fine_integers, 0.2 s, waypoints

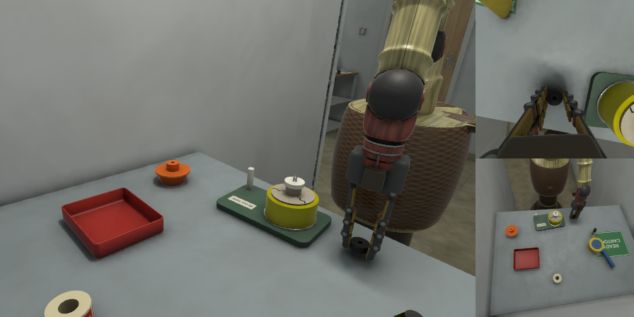R 542 166 32, 0 0 -100, 31 -95 0, 33. Base. Camera 1083 379 396, -64 -67 -37, -74 67 6
54208,16644,3182,31013,4954,-67,3320,0,0,0

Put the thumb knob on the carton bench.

54133,16627,2242,31005,4943,-69,5137,-3,-1,0
